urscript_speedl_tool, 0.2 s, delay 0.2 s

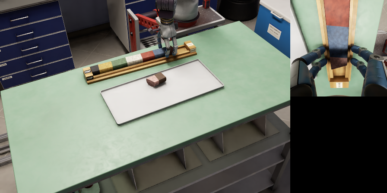R 66 901 1278, 0 100 0, -36 0 93, 63, tips 19 -40 146, 18 39 146, -18 39 146, -18 -39 146. Camera 945, -3 69 73, 100 4 0

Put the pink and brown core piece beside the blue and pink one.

speedl(in_tool([0.072, -0.095, -0.083, 0.00, 0.00, -0.11]), a=5)
rq_move(123)
set_thumb([0.000, 0.000, 0.000])
set_index([0.000, 0.000, 0.000])
set_middle([0.000, 0.000, 0.000])
set_ring([0.000, 0.000, 0.000])
